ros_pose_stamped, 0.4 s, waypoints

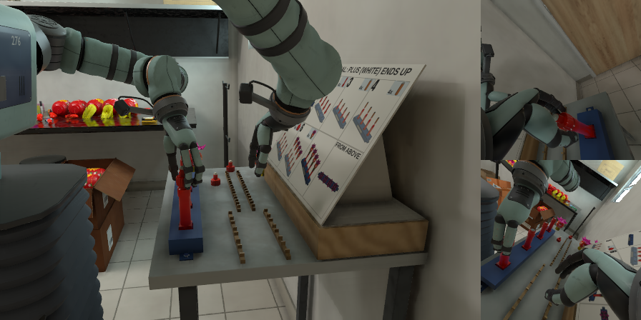R 520 -71 932, -24 1 -97, 4 100 0, 30, tips 13 18 105, 18 60 105, 4 61 105. L 388 -41 906, 0 1 -100, -52 85 1, 38, tips 13 -14 105, 18 -64 106, 4 -64 105. Base. Camera 405 -629 1107, 14 95 -28, 99 -15 0
right_pose: {position: {x: 0.5199, y: -0.0705, z: 0.9322}, orientation: {x: -0.022, y: -0.993, z: -0.002, w: 0.119}}
right_gripper: {position: 0.0305}
right_thumb: {thumb_x: 0.0130, thumb_y: 0.0176, thumb_z: 0.1045}
right_index: {index_x: 0.0181, index_y: 0.0605, index_z: 0.1053}
right_middle: {middle_x: 0.0039, middle_y: 0.0608, middle_z: 0.1054}
left_pose: {position: {x: 0.3879, y: -0.0414, z: 0.9061}, orientation: {x: 0.270, y: -0.963, z: -0.003, w: 0.001}}
left_gripper: {position: 0.0376}
left_thumb: {thumb_x: 0.0130, thumb_y: -0.0142, thumb_z: 0.1047}
left_index: {index_x: 0.0179, index_y: -0.0644, index_z: 0.1057}
left_middle: {middle_x: 0.0036, middle_y: -0.0643, middle_z: 0.1051}
base: {forward: 0.0000, left: 0.0000, turn_left: 0.000}

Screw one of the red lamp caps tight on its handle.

right_pose: {position: {x: 0.5197, y: -0.0708, z: 0.9321}, orientation: {x: -0.022, y: -0.993, z: -0.002, w: 0.119}}
right_gripper: {position: 0.0303}
right_thumb: {thumb_x: 0.0131, thumb_y: 0.0170, thumb_z: 0.1046}
right_index: {index_x: 0.0181, index_y: 0.0600, index_z: 0.1054}
right_middle: {middle_x: 0.0039, middle_y: 0.0604, middle_z: 0.1054}
left_pose: {position: {x: 0.3884, y: -0.0433, z: 0.9066}, orientation: {x: 0.623, y: -0.782, z: 0.000, w: -0.001}}
left_gripper: {position: 0.0302}
left_thumb: {thumb_x: 0.0130, thumb_y: -0.0197, thumb_z: 0.1047}
left_index: {index_x: 0.0179, index_y: -0.0579, index_z: 0.1057}
left_middle: {middle_x: 0.0036, middle_y: -0.0593, middle_z: 0.1051}
base: {forward: 0.0000, left: -0.0001, turn_left: 0.000}
